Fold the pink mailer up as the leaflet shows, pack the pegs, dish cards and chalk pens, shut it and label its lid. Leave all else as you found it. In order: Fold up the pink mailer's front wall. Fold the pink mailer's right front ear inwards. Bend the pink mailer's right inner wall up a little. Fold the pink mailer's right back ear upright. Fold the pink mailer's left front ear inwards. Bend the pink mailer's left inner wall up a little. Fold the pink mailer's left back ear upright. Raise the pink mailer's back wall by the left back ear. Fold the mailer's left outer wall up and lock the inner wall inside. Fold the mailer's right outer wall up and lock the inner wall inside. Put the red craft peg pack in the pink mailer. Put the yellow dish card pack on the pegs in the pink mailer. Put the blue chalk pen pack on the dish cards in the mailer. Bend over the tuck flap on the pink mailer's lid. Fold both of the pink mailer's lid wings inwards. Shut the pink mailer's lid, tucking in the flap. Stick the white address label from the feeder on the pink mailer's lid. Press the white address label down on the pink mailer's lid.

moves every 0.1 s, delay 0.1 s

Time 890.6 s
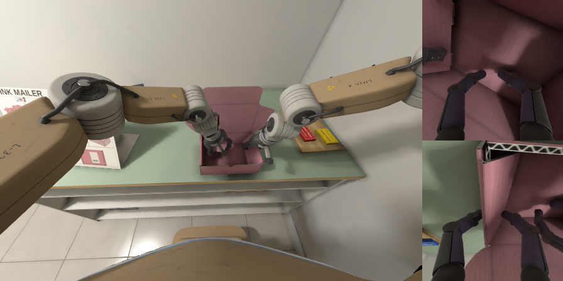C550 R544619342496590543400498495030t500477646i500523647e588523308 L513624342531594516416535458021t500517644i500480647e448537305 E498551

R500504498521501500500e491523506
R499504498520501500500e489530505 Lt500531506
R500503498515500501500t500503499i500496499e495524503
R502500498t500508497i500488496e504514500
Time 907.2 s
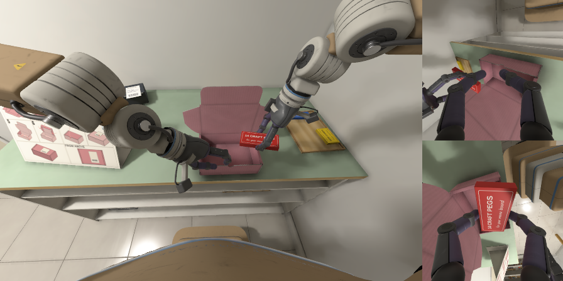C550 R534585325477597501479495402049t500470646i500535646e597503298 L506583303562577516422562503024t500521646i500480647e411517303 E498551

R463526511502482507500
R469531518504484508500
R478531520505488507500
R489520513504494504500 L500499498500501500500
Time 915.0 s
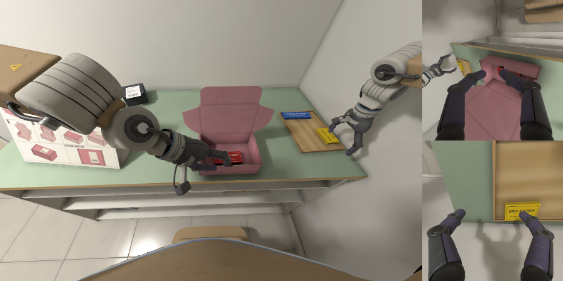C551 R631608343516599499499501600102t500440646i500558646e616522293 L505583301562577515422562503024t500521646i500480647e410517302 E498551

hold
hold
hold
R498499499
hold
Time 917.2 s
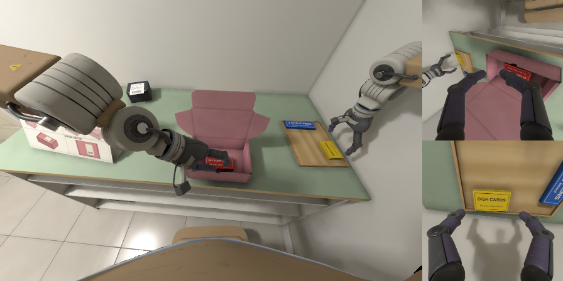C550 R631608344517598500499500600102t500440646i500558646e616522293 L506583301562577515422562503024t500521646i500480647e411517302 E498551

hold
R500495498
R502494498
R502495498
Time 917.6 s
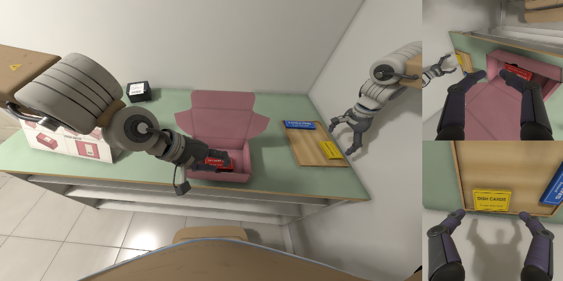C550 R631608344517598500499500600102t500440646i500558646e616522293 L505583301562577515422562503024t500521646i500480647e411517302 E498551

hold
hold
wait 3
R499497498
hold
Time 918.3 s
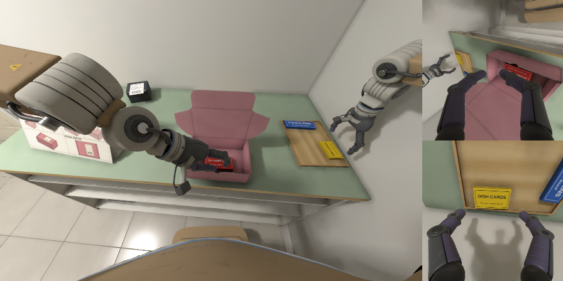C550 R632607344517598500499500600102t500440646i500558646e616521293 L505583301562577515422562503024t500521646i500480647e410517302 E498551

hold
hold
R499512498i500501500 L481502504502500507500
R499526497 L463506509505501514500
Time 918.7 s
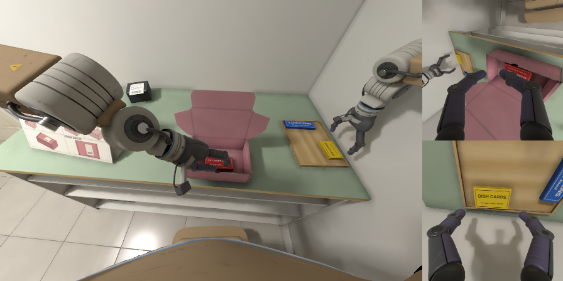C550 R632607344517598500499500600102t500440646i500558646e616521292 L505583302561578516421561503024t500521646i500480647e410517302 E498551

R499528497 L457507511506501516500
R499522498 L457507512505501516500
R499518498501500500500 L456508512505501517500
R499514499t500505500i500495500 L456508511506501517500e497486493
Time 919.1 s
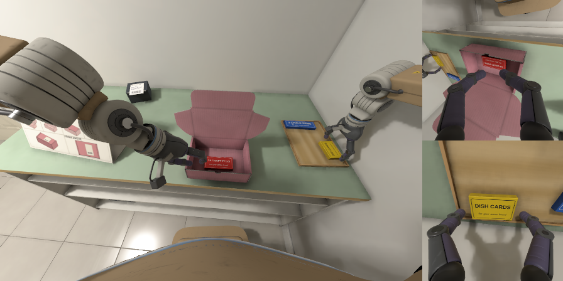C550 R632619343517598500499501600102t500440646i500559646e616528294 L486587307542588522409541509024t500521646i500480647e406511299 E498551

R499508499 L456507511506501517500
Ri500495500 L459506511505501516500
Rt500502500i500495500 L474504506503500511500
Ri500494500
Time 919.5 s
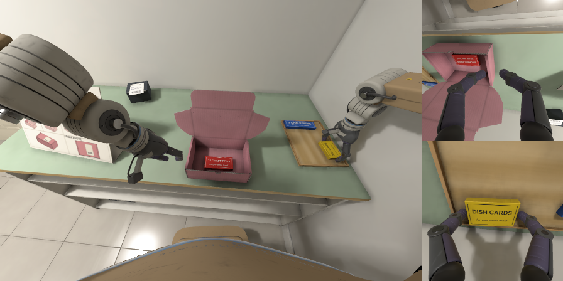C550 R632623343517598500499500600092t500445646i500554646e616530294 L468590313520594529402517513024t500521646i500480647e404506296 E498551

Rt500502500i500494500
Rt500503500i500494500
Rt500499500i500499500
Rt500506500i500489500
R499492498t500513500i500479499
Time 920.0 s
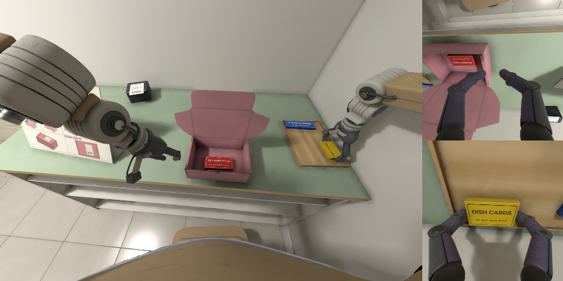C550 R632623343517598500499500600088t500446646i500550646e616530294 L467590313519594529402516512024t500521646i500480647e405506296 E498551

R499483498t500519500i500473498
R499476498
R499475498t500521499i500472497
R499474499
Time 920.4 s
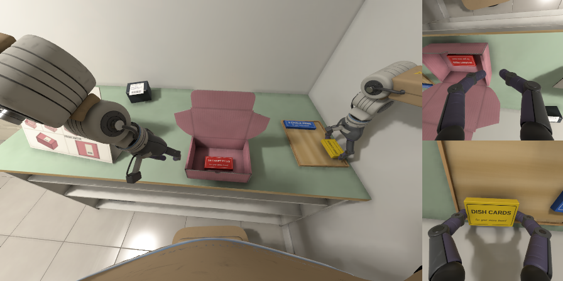C550 R632617343517598501499500600084t500447646i500548646e617527293 L467590313519594529402516512024t500521646i500480647e405506296 E498551

R499474499
R492471495500498499500
R479467488500495499500
R471463484500493500500e503472488
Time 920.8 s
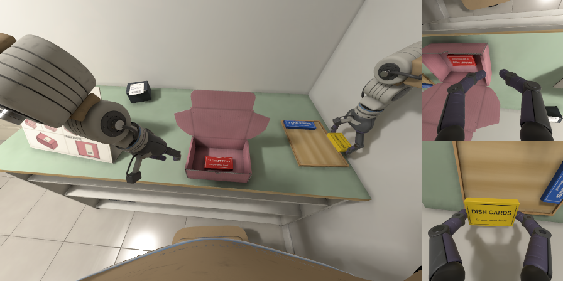C551 R629604342518598501497499600084t500448646i500548647e619519289 L467591313519594529402516512024t500521646i500480647e405506296 E498551

R468463483500492500500e499469489
R465465483500491499500e496470490
R464468483500490500500e492471492
R462469484499489500500e488471493 L499499499
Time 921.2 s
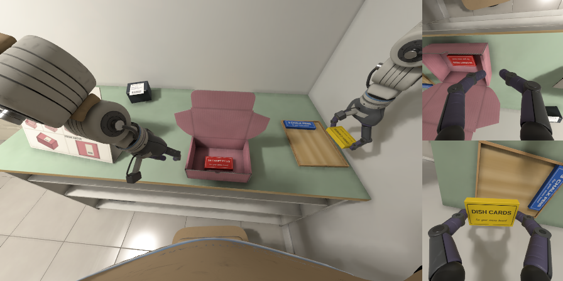C550 R616589336519598505483498599084t500448646i500548647e619506283 L467591313519594529402516512024t500521646i500480647e405506297 E498551

R461470484499488500500e484471495
R458472484499488500500e483473496
R457474485499487500500e481474497
R456477486499486500500e478475497
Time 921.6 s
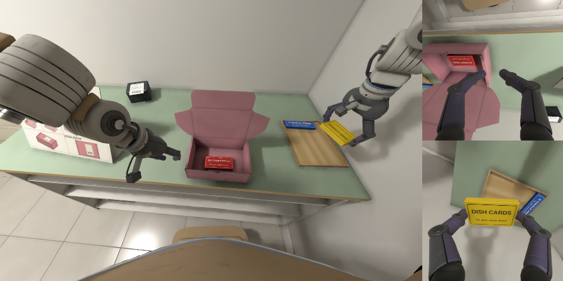C550 R601578330518598508468498595084t500448646i500548647e615496280 L467590313519594529402516512024t500521646i500480647e405506296 E498551

R454478486499486500500e477478499
R453482487499485500500e477483502
R453486488499485500500e476486504
R450489489499484500500e474488506
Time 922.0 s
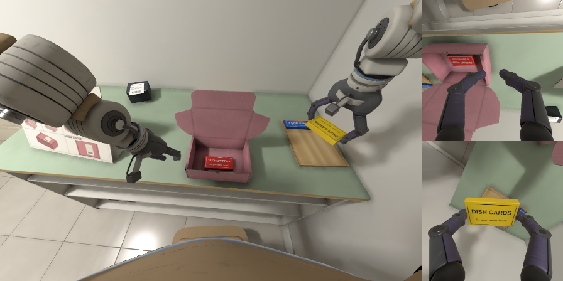C550 R582570325517598512449499586084t500448646i500548647e606487279 L468591313519594529402516512024t500521646i500480647e405506297 E498551

R450493491499483501500e472491508
R450498492499482501500
R450503493499482500500
R451508495499483500500
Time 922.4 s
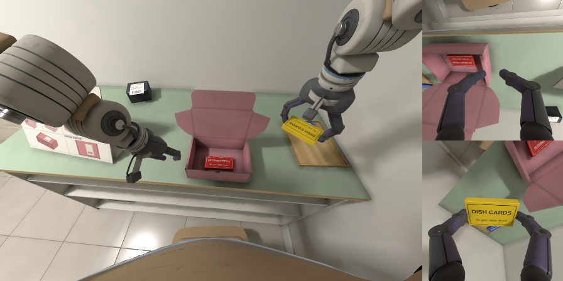C550 R558567322514598516427500568084t500448646i500548647e590482284 L468590313519594529402516512024t500521646i500480647e405506297 E498551

R452512497499483501500
R453516498499482501500
R456520499499483501500
R457524501499484501500
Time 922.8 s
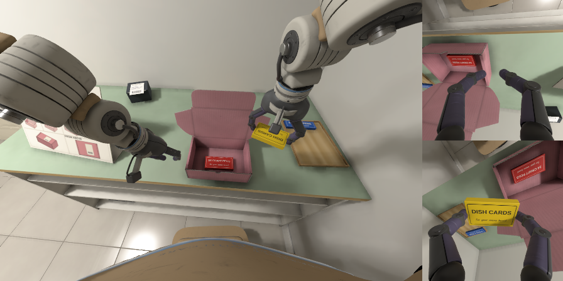C550 R540573321511598517413501550084t500448646i500548647e580483289 L468590313519594529402516512024t500521646i500480647e405506297 E498551

R460526503500484501500
R462528504500484501500
R464530505500485501500
R467533506500486501500
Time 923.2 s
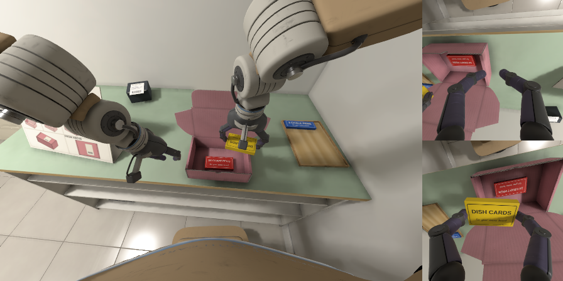C550 R520586323506598518403502524084t500448646i500548647e561493297 L468590313519594529402516512024t500521646i500480647e405506297 E498551

R470536507499487501500e472526510
R479529506500490501500
R492512503
R500501500501499501500
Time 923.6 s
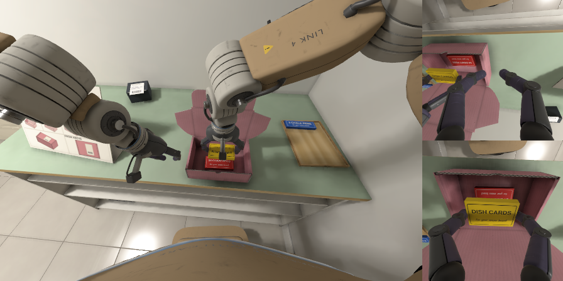C550 R509600325503599517400501508084t500448646i500548647e552502300 L468590313519594529402516512024t500521646i500480647e406506296 E498551

hold
hold
hold
hold
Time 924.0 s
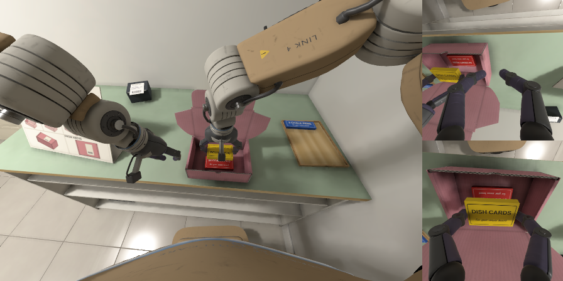C550 R508600326502598518400501508084t500448646i500548647e552501300 L468590313519594529402516513024t500521646i500480647e405506296 E498551

R503500500
hold
R502499499
hold
hold
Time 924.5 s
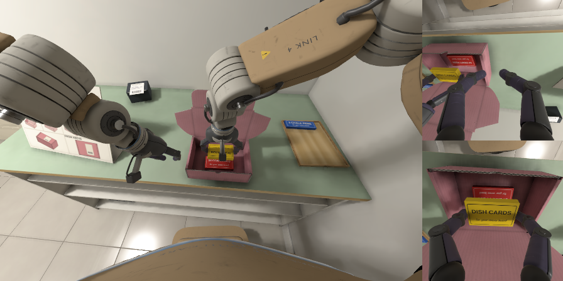C550 R509600326502598518400501508084t500448646i500548647e553502300 L468590313519594529402516512024t500521646i500480647e405506296 E498551

R501516501
R501533504500500501500
R500536505
R500530503500501501500
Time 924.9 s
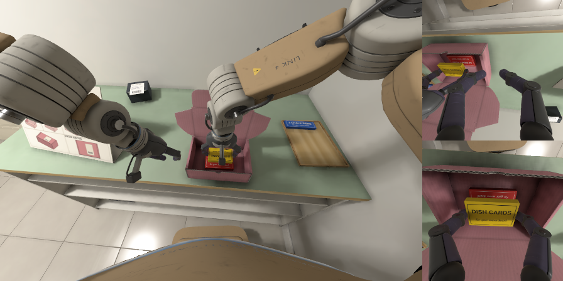C550 R509609327502599517400500508084t500448646i500548647e552507303 L468590313519594529402516512024t500521646i500480647e405506296 E498551

R501522501e499525508
R501516500e500520506
R501508499
Rt500515500i500478498
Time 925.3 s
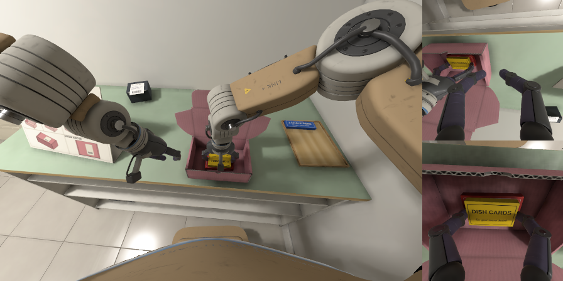C550 R509619328501599517400500509084t500448646i500548647e551517306 L468590313519594529402516512024t500521646i500480647e405506296 E498551

Rt500505500i500493500
Rt500499500i500501500
Rt500497500i500503500
Rt500495500i500504500
Rt500494500i500508500
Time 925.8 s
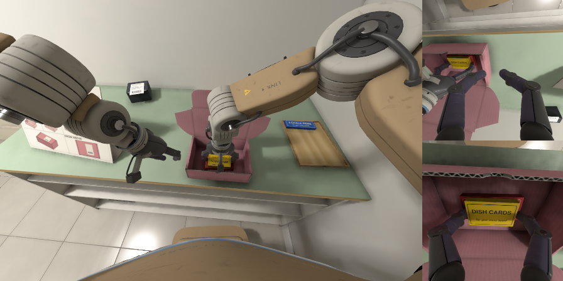C550 R509619328501599517400500509089t500445646i500551647e551517306 L468590313519594529402516513024t500521646i500480647e405506296 E498551

Rt500497500i500506500
R501499499t500499500
Rt500502500
hold
Rt500501500
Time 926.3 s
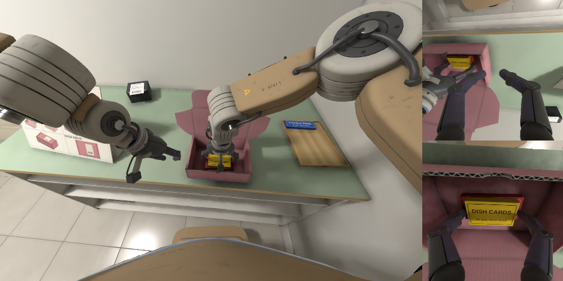C550 R509619328501599517400500509098t500442646i500557647e551517306 L468590313519594529402516512024t500521646i500480647e405506296 E498551

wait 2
R501481499
R500463498
R500454495
R502453493t500506500i500494500
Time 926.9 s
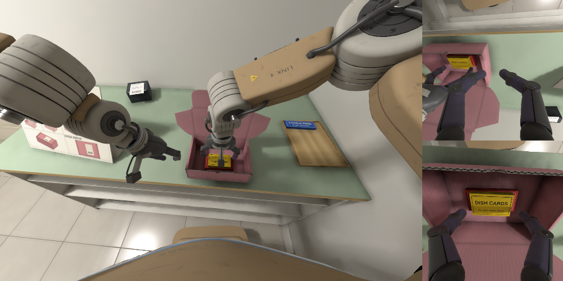C550 R509609328501598517400499508098t500442646i500557647e552512305 L468590313519594529402516512024t500521646i500480647e405506296 E498551

R510452496500501503500t500512500i500488500e522468490
R519453501499502506500i500488500 L502499499499500500500
R523453504499503507500t500507500i500488500
R524453505499503508500t500504500i500488500 L502498499499500501500
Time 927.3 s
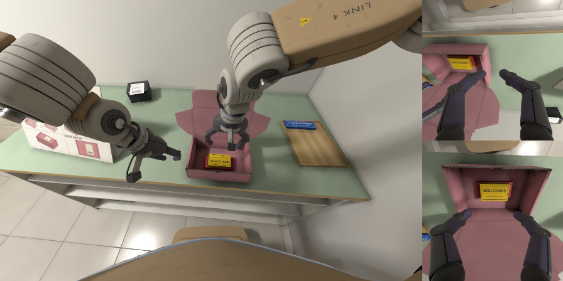C550 R515586328494598518401492511074t500454646i500545647e567496299 L468590313520594528402517512024t500521646i500480647e405506297 E498551

R526454504499504508500t500504500i500495500 L501498499499500501500
R529458503499506507500t500506500i500495500 L501498499499500501500
R532460503498508507500t500507500e540487482 L501498499499500501500
R532464502497508507500t500503500i500493499 L501498499499500500500
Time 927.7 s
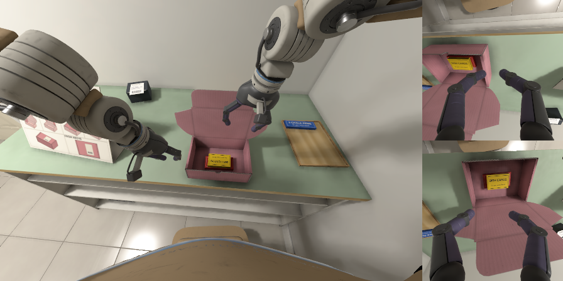C550 R527567330484597517404480520060t500460646i500537647e587489292 L468590313518595526402515512024t500521646i500480647e406506297 E498551

R521478500498505504500t500503500i500499500 L501499499499500500500
Rt500506499i500492499
R500498500t500502500i500502500
hold
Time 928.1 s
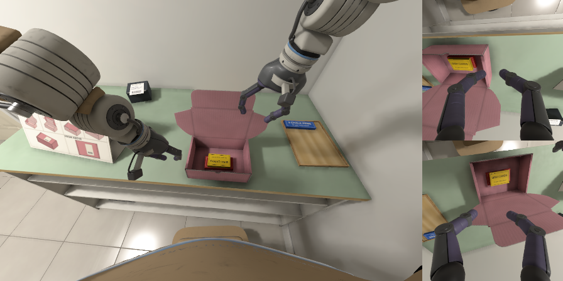C550 R532562330481597516406477524050t500465646i500532646e592488289 L468590313518595525402516512024t500521646i500480647e406506297 E498551

hold
hold
R500499498 L501498498
R499499498 L501498498
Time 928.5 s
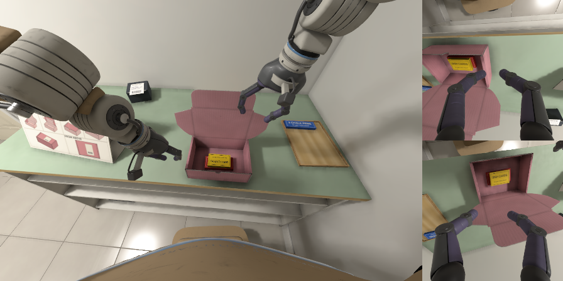C550 R532562330481597516406477524055t500464646i500536646e592488289 L468590313518595525402516512024t500521646i500480647e406506297 E498551

hold
hold
hold
B499499503
B497495512
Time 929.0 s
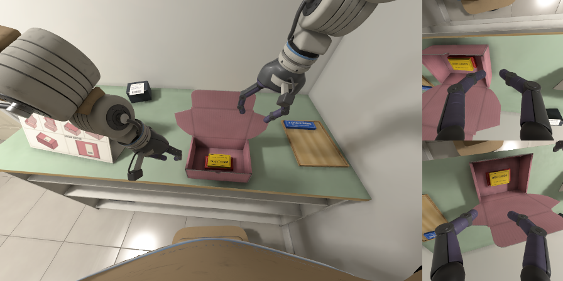C550 R532562330481597516406477524055t500464646i500536646e592488289 L468590313518595525402516512024t500521646i500480647e406506296 E498551

B493490525
B490485538
B487481549
B485477557
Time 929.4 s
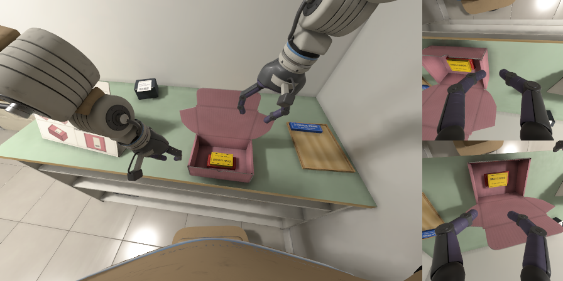C551 R532562330481597516406477524055t500464646i500536646e592488289 L469590312518595525402516512024t500521646i500480647e406506296 E498551

L501499499 B483474565
B481472572
B481471573
B481470574
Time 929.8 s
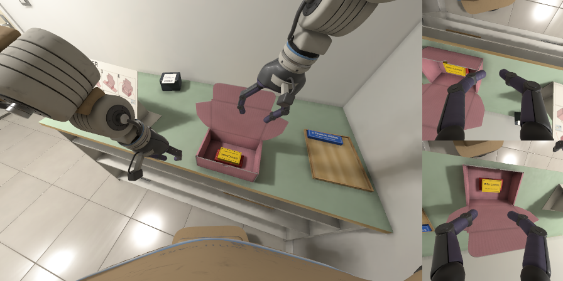C550 R532562330481597516406477524055t500464646i500536646e592488291 L469590313518595525402516512024t500521646i500480647e406506293 E498551

B481471573
B482473568
B484476560
B486479552
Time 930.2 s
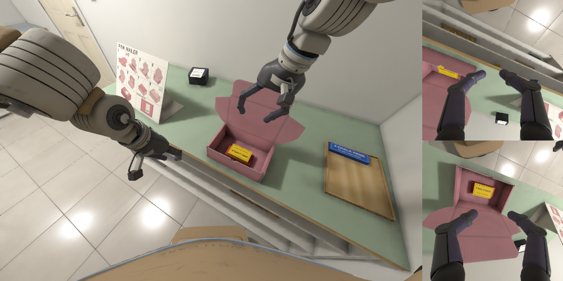C550 R532562330481597516406477524055t500464646i500536646e592488291 L469590313518595525402516512024t500521646i500480647e406506294 E498551

B489484540
B492489528
B496494515
hold
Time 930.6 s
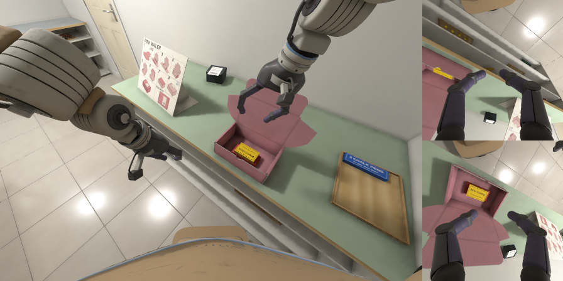C550 R532562330481597516406477524055t500464646i500536646e591488290 L468590313518595525402515512024t500521646i500480647e406506297 E498551

hold
hold
hold
R508478495500503501500
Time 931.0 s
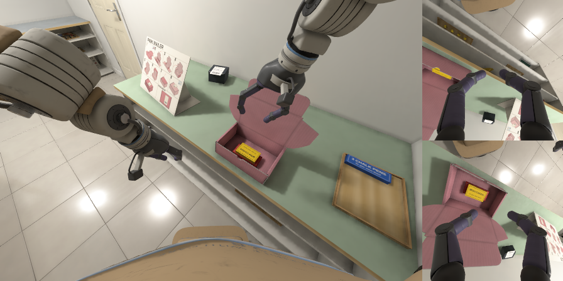C550 R532562330481597516406477524055t500464646i500536646e592488289 L469590313518595525402516512024t500521646i500480647e406506297 E498551

R515458492499506502500
R518449490499508503500
R519450491499509503500e506481475
R523455496498511503500e502480473
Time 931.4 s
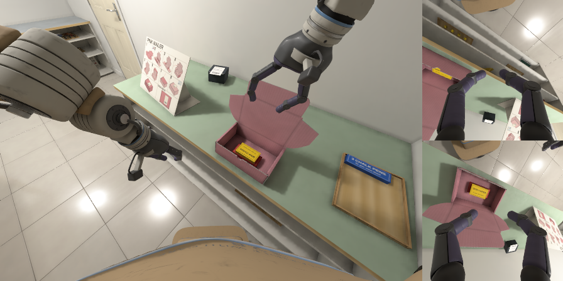C550 R537548328479596518409475532055t500464646i500536646e596483282 L469590313518595525402516512024t500521646i500480647e406506297 E498551

R529460503498515503500e501484476
R536469510497519504500e502490482
R542480515497521505500e503494487
R545491517497522504500
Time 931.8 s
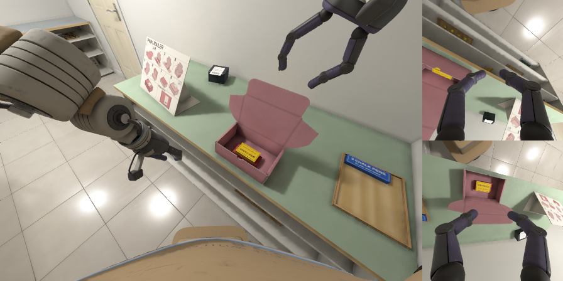C550 R550531329478596519419471552055t500464646i500536646e598476272 L469590313518595525402516512024t500521646i500480647e406506297 E498551

R547500517497523503500
R547509516496522503500
R546515514496521502500
R545520511496521501500
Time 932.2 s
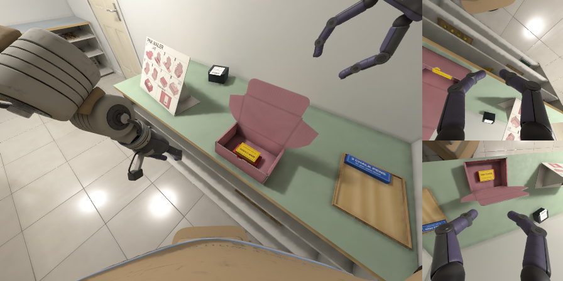C550 R572532338478595521446470579055t500464646i500536646e604480271 L468590313518595525402516512024t500521646i500480647e406506297 E498551

R544522509497520501500
R543525506497518501500e515513504
R542527504496518500500
R541528502496518500500
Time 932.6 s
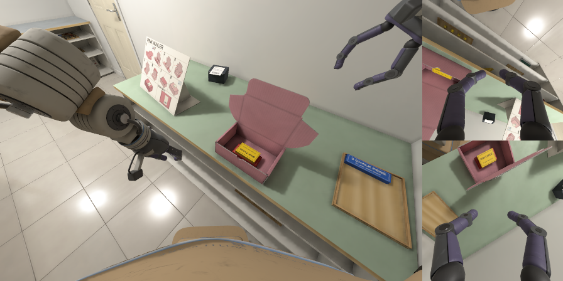C550 R592542342481596521472474593055t500464646i500536646e611486273 L468590313518595525402516512024t500521646i500480647e406506297 E498551

R540530500496517500500
R539530497496516499500
R538530495496516499500
R537531493496516499500
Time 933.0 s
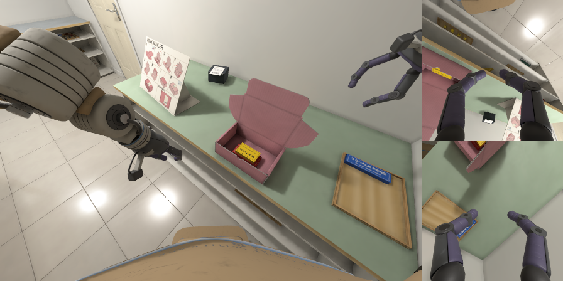C550 R610556341486597519497481598055t500464646i500536646e618494274 L468590313518595525402515512024t500521646i500480647e406506297 E498551

R536532492496516499500
R536532490496516499500
R535533488496516499500
R534533485495515498500
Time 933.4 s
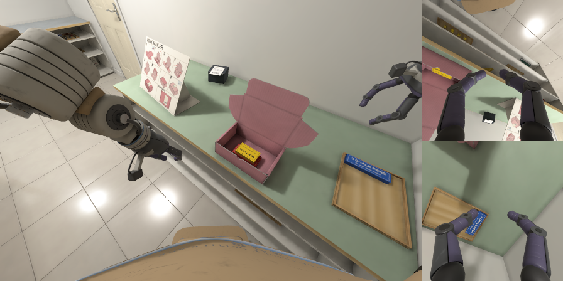C550 R625569339490598515518487597055t500464646i500536646e623500274 L468590313518595525402515512024t500521646i500480647e406506297 E498551

R533533484495515498500
R532533483496515498500
R531534481496514498500
R530535479495514498500
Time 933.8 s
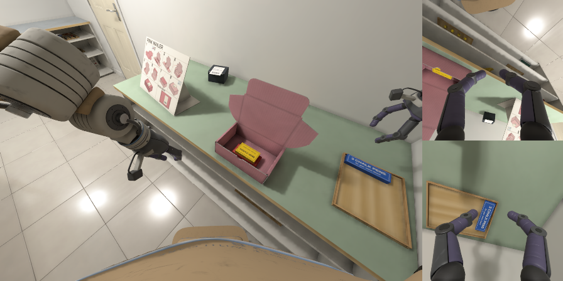C550 R642587331495599509542494590055t500464646i500536646e629511273 L468590313518595525402515512024t500521646i500480647e405506297 E498551

R529536478495515498500e507525503
R527536479495515497500e506528504
R524534479495513497500e504526504
R513519486497507498500
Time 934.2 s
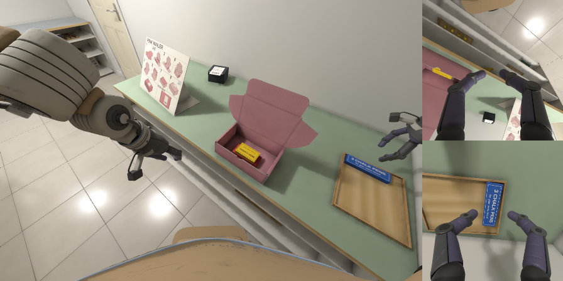C550 R655604322499600501561500579055t500464646i500536646e632522274 L468590313518595525402515512024t500521646i500480647e405506297 E498551

R503504495500502499500
hold
hold
hold
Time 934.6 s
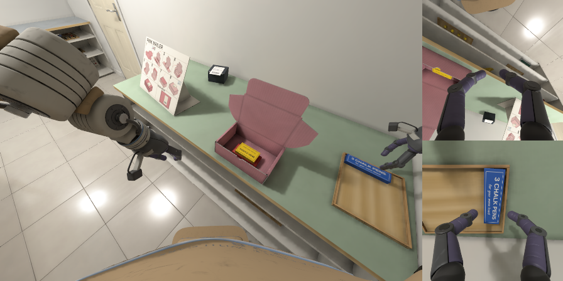C550 R657607320500600500564500577055t500464646i500536646e632523274 L468590313518595525402516512024t500521646i500480647e405506297 E498551

hold
R498498499 L499499499
R497498500 L498499499
hold
hold
